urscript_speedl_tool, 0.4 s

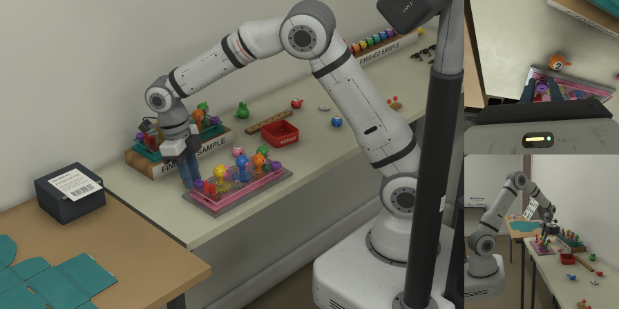R -117 901 1378, 24 97 -10, 39 0 92, 27. Camera 945, -1 52 86, 100 3 0

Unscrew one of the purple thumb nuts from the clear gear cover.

speedl(in_tool([-0.069, -0.009, 0.019, 0.02, 0.00, 0.06]), a=5)
rq_move(193)
